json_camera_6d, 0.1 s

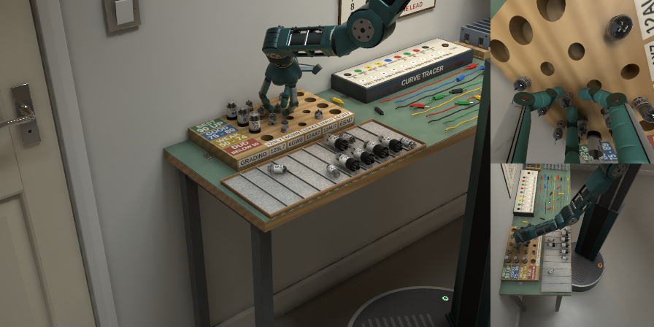R 98 -156 1890, -4 79 61, -40 54 -74, 30, tips 0 -25 153, 18 10 151, -21 12 152. Base. Camera 859, -4 -87 -49
{"arm": {"position": [0.098, -0.156, 1.890], "rotation": [0.913, 0.277, -0.298, -0.405, 0.543, -0.736], "gripper": 0.030, "thumb": [0.000, -0.025, 0.153], "index": [0.018, 0.010, 0.151], "middle": [-0.021, 0.012, 0.152]}, "base": [0.000, 0.000, 0.000]}

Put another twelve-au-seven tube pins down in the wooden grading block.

{"arm": {"position": [0.098, -0.156, 1.890], "rotation": [0.913, 0.277, -0.298, -0.405, 0.543, -0.736], "gripper": 0.032, "thumb": [0.000, -0.025, 0.153], "index": [0.021, 0.012, 0.152], "middle": [-0.022, 0.012, 0.152]}, "base": [0.000, 0.000, 0.000]}
